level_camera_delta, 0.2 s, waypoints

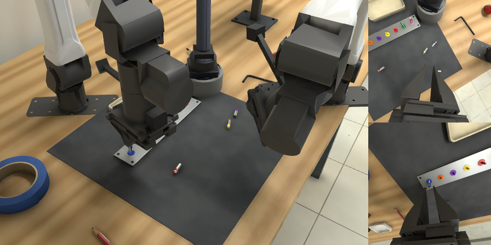R -97 483 495, 1 100 -2, 71 0 70, 18. L 135 429 535, -18 85 50, 96 4 28, 18. Camera 530, 1 67 75, 100 -1 0

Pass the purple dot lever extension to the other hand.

R503484509493502497499 L499504505497504499504
